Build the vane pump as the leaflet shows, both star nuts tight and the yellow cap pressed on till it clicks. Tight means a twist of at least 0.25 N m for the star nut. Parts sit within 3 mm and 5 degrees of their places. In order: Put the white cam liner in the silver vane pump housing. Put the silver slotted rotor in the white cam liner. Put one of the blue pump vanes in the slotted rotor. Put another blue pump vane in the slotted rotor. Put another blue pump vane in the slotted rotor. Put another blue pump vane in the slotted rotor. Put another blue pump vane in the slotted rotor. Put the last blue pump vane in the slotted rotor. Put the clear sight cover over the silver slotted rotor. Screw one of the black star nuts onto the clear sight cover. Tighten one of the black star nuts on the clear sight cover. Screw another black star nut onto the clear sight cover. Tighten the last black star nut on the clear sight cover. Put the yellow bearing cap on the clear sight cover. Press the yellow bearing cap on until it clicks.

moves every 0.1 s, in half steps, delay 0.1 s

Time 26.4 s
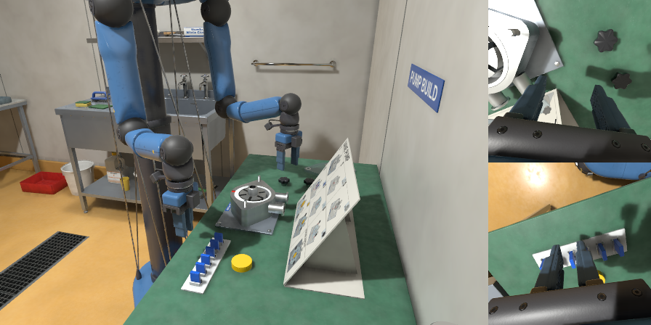C522 R460626436500600499538501592022e411573499 L542618528500600499580501560066e483573581

R579534559501488499500 L573514559501544499500
R553530540501492499500 L548518539501526499500
R529520522500496497500 L525514520500514497500
L507506507
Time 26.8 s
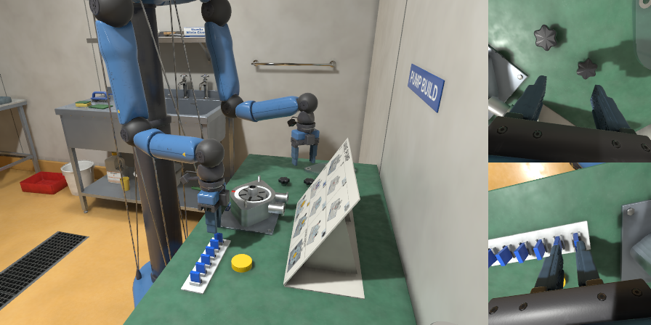C522 R476633449500600500529500596022e414573498 L557622541499600499596501529066e488572580

L500500500501500499500
R500500500500500500500
L500500500
hold
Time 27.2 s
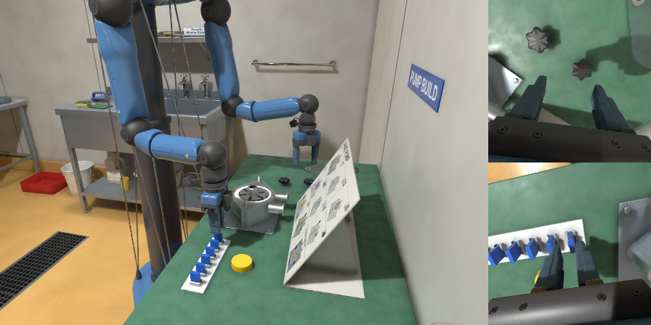C522 R478634450500600499529500596022e414573498 L558622542500600500596500527066e488572580

hold
hold
R499498499 L501500501
hold
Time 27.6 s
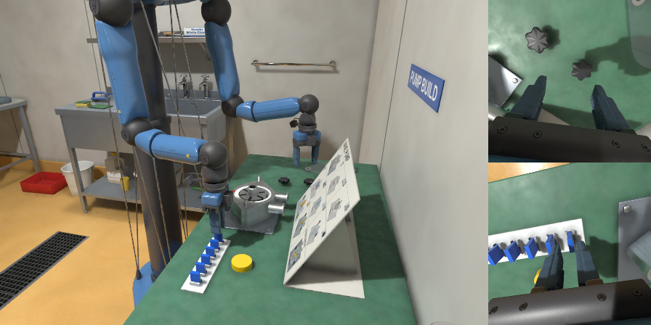C522 R478634450500600499529500596022e414573498 L558622542500600500596500527066e488572580

hold
hold
R500508503
R502516504501498501500
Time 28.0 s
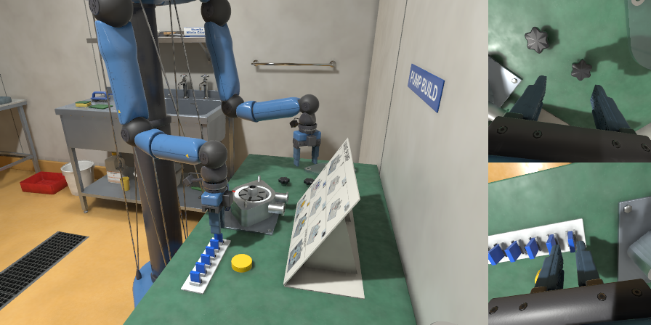C522 R478635449500600499529500596022e414573498 L559623542500600500596500527066e489572580

R500520503
R501518501500500500478
R499512501
hold
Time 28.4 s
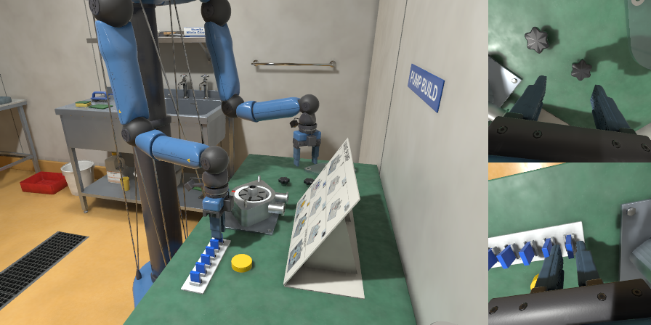C522 R478639450500600500528500596017e415573498 L559623542500600500596500527066e489572580

R500500500
hold
hold
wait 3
R500480500
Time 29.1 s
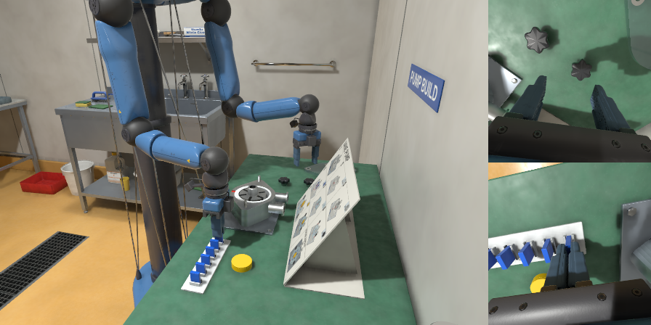C522 R478639450500600500528500596007e415573498 L559623542500600500596500527066e489572580

R500460500
R500452503
R502454510500502500500
R512458528500514500500
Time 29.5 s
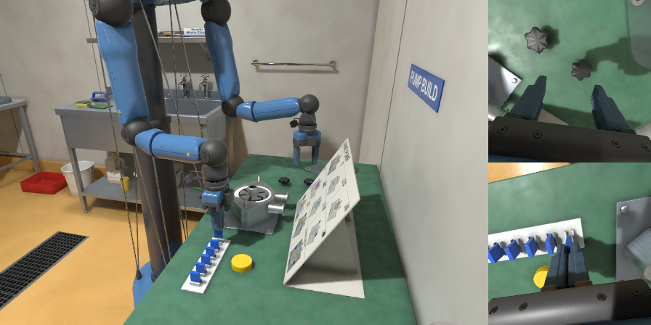C522 R478632450500600500528500596007e414573498 L559623542500600500596500527066e489572580

R523464549500530500500
R536464576500550500500 L500500500
R546462597501570499500
R549464600503580500500
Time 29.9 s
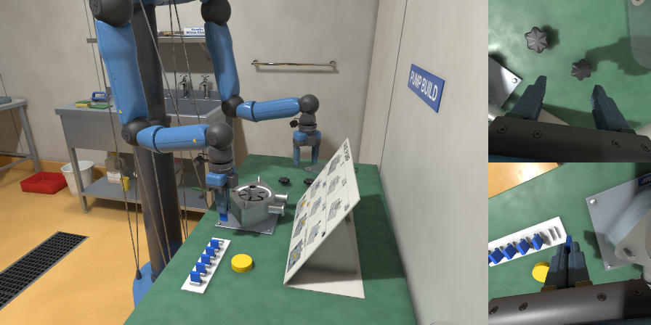C522 R484622464500600499555501583007e414573500 L559623542500600500596500527066e489572580

R549468597503584500500
R550470596501586499500
R549472597501586499500
R552476597501584499500
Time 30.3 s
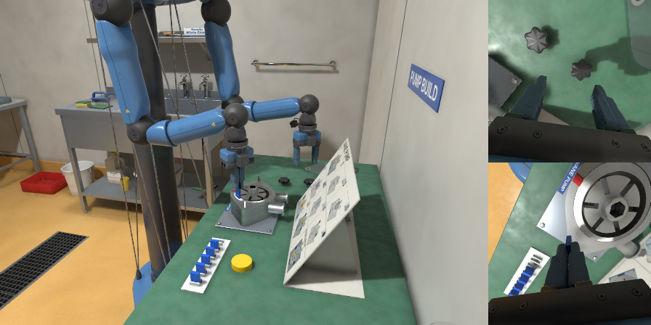C522 R494616483500600499591501541007e418573501 L559623542500600500596500527066e489572580

R550482593503574500500
R546494580503560500500
R536514555501542499500
R524530530501526499500
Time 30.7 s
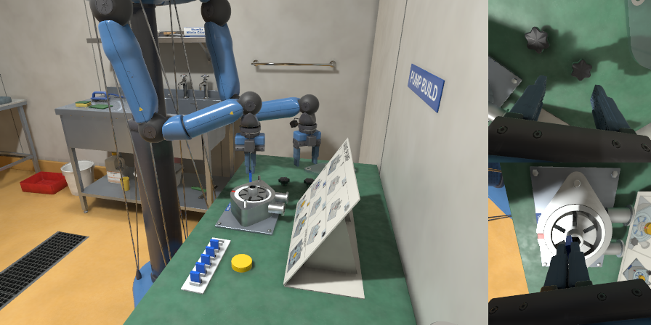C522 R504612503500600500599500486007e427571503 L559623542500600500596500527066e489572580

R510538512501516499500
R504536504500508500500
R500522500
hold
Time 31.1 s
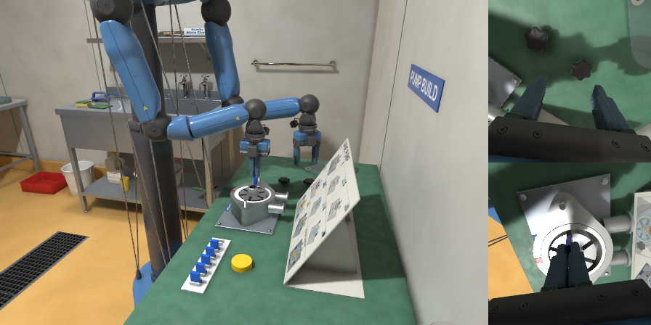C522 R508620507500600500596500472007e429571504 L559623542500600500596500527066e489572580

hold
hold
hold
R499504501501502499500
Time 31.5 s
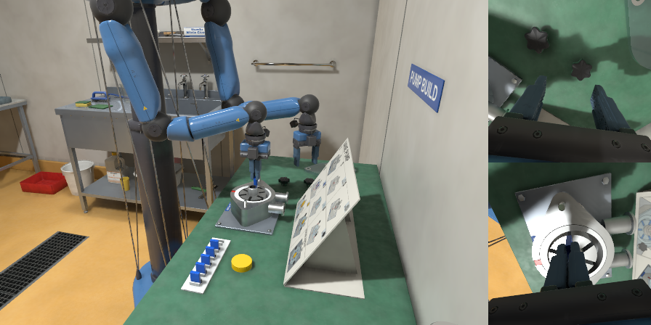C522 R508621507500600500596500472007e429571504 L559623542500600500596500527066e489572580

R497508500
R497512500500500500500
R499514501
R500520500
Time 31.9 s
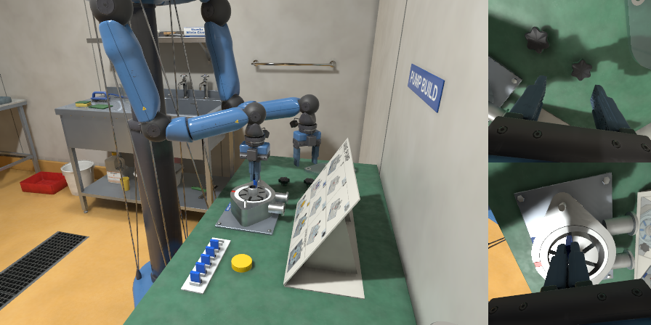C522 R508622507500600500596500471007e428571504 L559623542500600500596500527066e489572580

R500526500
R500530500
R500528500
R500518500
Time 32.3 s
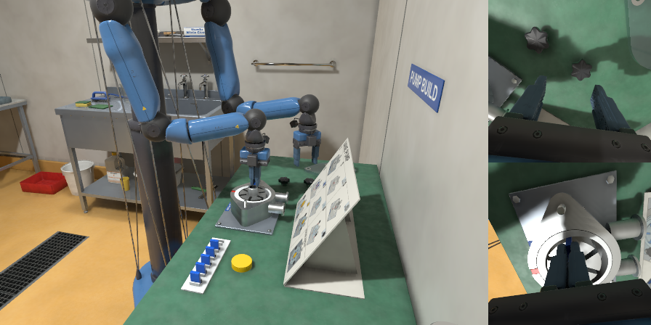C522 R508628507500600500596500472007e428571504 L559623542500600500596500527066e489572580

R500508500
hold
hold
R500500500500500500511
hold
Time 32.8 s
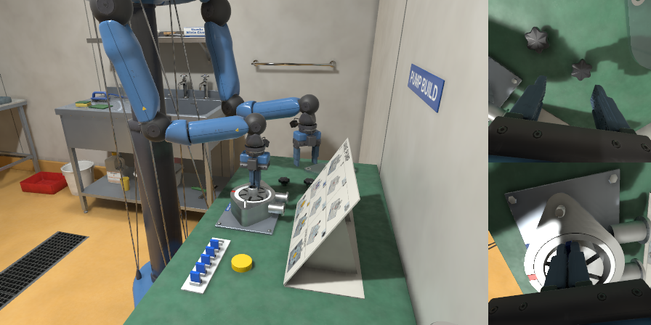C522 R508630507500600500596500472007e428571504 L559623542500600500596500527066e489572580

hold
R499500501
hold
hold
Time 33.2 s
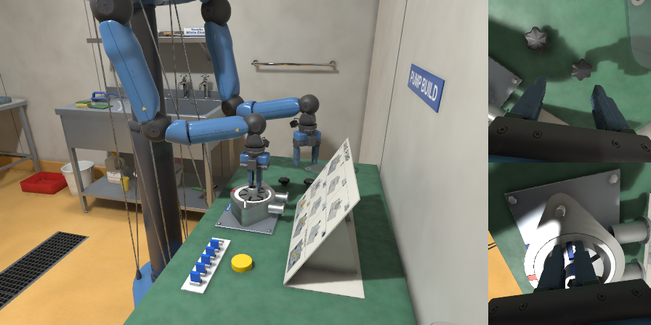C522 R508631507500600500596500472018e428571504 L559623542500600500596500527066e489572580

R500496500500500500504
R499480499500496500500
R497462494500490500500
R491452481500480500500
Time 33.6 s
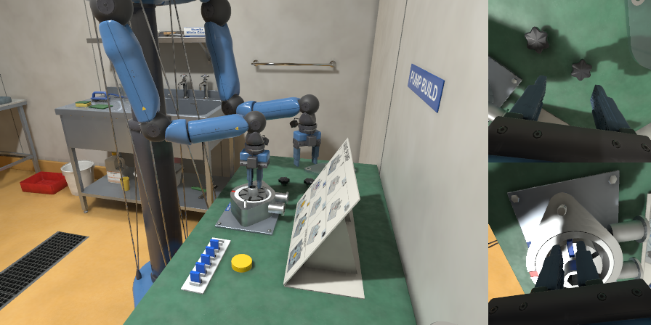C522 R507628507500600500597500474022e428571504 L559623542500600500596500527066e489572580

R482448464500470500500
R469458439500454500500
R458472415500440500500
R452490401499428501500
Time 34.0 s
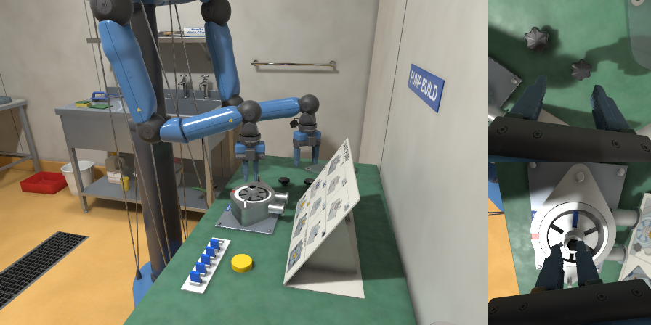C522 R502618497500600501600499503022e424572503 L559623542500600500596500527066e489572580

R451504397497420500500
R451514397497416500500
R451520397499414501500
R449530396499416501500
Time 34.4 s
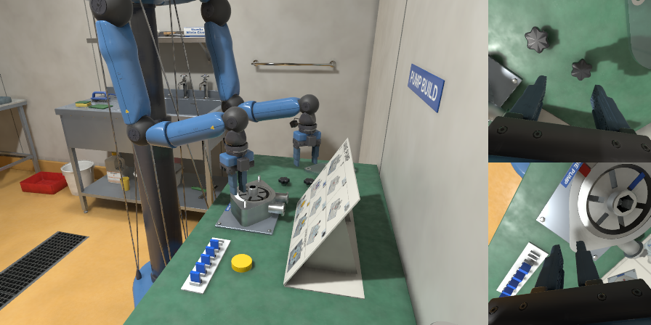C522 R491619474500600500580499560022e417573500 L559623542500600500596500527066e489572580

R448538394499420499500
R449544396499434499500
R451550403497452500500
R462546424496470502500
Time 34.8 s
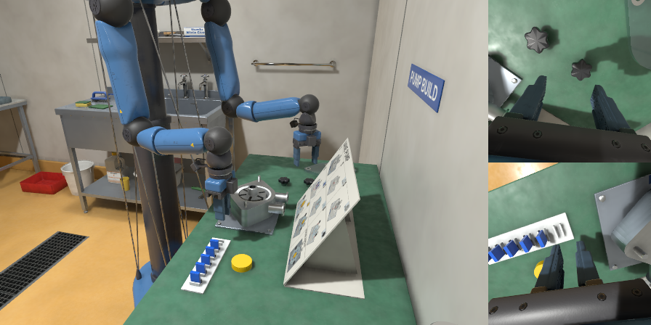C522 R480627451501600501537499593022e415573498 L559623542500600500596500527066e489572580

R477538451
R488524475499498501500
hold
R500502500
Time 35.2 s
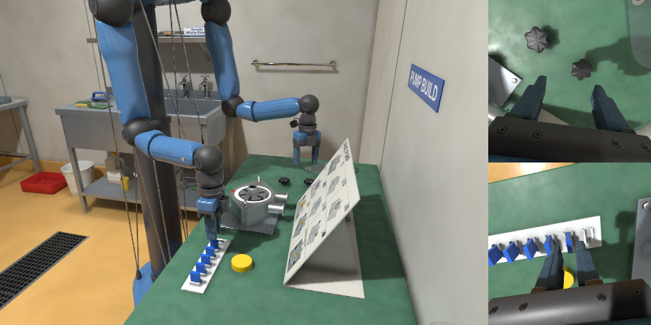C522 R475634442500600500528500596022e416573496 L559623542500600500596500527066e489572580

hold
hold
hold
R500508500
R500516500
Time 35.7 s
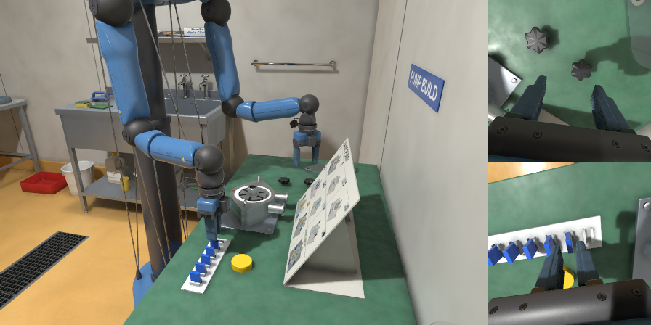C522 R475635442500600500528500596022e416573495 L559623542500600500596500527066e489572580

R500518500
R500516500500500500478
R500510500
R500504500
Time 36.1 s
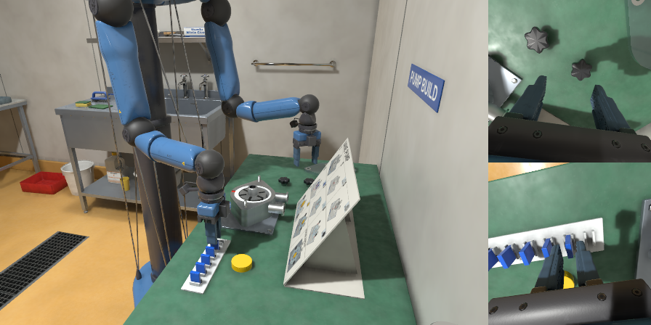C522 R475639442500600500528500596022e416573495 L559623542500600500596500527066e489572580

hold
hold
hold
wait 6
R499484501
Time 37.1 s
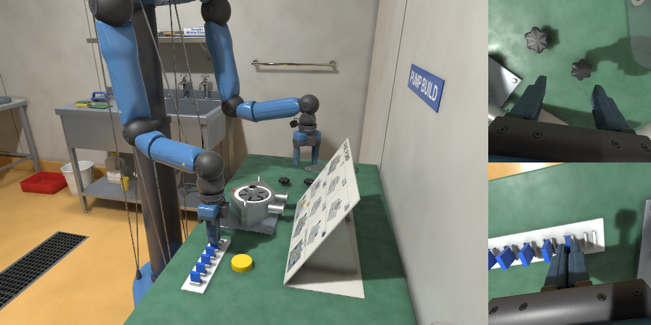C522 R475639442500600500528500596007e416573495 L559623542500600500596500527066e489572580

R499466501
R500454500
R503454503
R516462512500498500500
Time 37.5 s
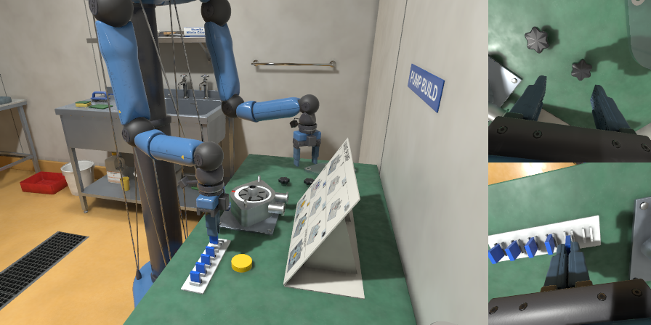C522 R475631442500600500528500596007e416573496 L559623542500600500596500527066e489572580

R534470526500494500500
R557472547500488500500
R576472565501480499500
R584474577501472499500
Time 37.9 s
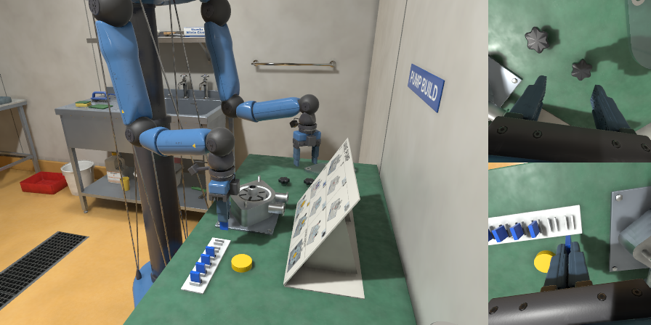C522 R485624450500600500522500598007e418573495 L559623542501600500596500527066e489572580

R583476585500468500500
R581478589500466500500
R574482593501466499500
R563486602501468499500
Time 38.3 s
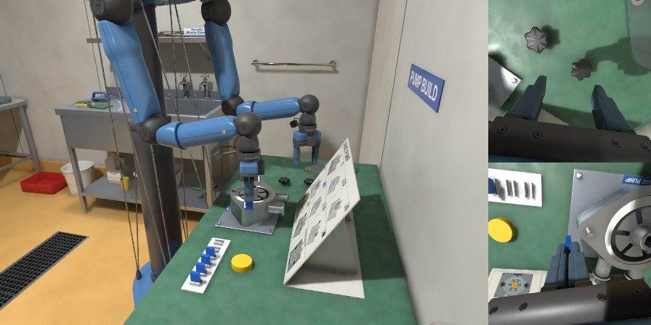C522 R503619469500600499497501600007e427571496 L559623542500600500596500527066e489572580

R554490607501472499500
R539498605501478499500
R524506598503486500500
R510512572
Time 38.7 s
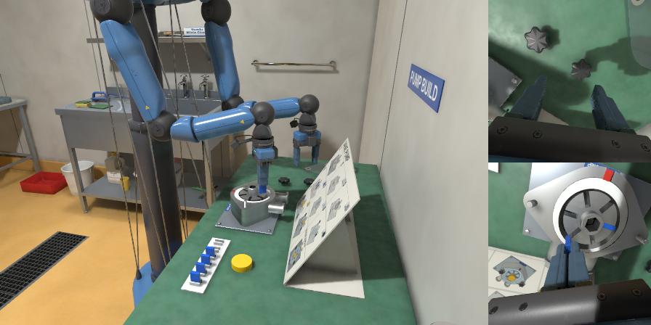C522 R514618492500600500478501598007e434569500 L559623542500600500596500527066e489572580

R503514541
R498510517500500500500
hold
hold
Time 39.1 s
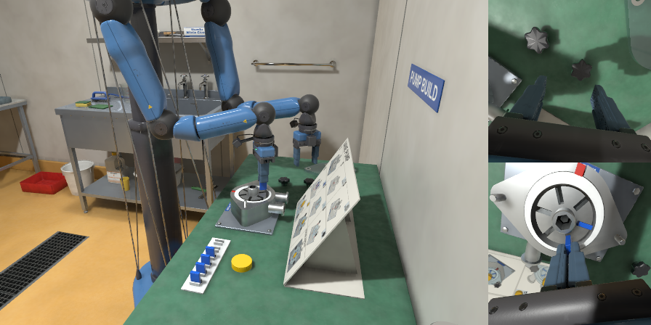C522 R514620501500600500477500597007e435569503 L559623542500600500596500527066e489572580

hold
R501504501
R503510500
R501512499
